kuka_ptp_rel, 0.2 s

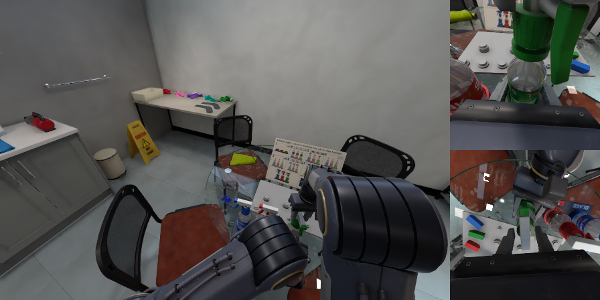R joints -52 37 -70 105 17 57 154, 431 -239 195, 0 0 -100, -9 100 0, 40. L joints -67 76 -10 98 56 -45 -22, 432 -238 69, 83 -31 -47, -36 -93 0, 57. Torso joints 477. Base. Camera 60 10 758, 81 11 -57, 13 -99 0

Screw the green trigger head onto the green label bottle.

R: PTP_REL {A1 -1.12, A2 -3.44, A3 0.91, A4 -1.74, A5 -4.42, A6 2.89, A7 -7.37}
L: GRIP(51.2)
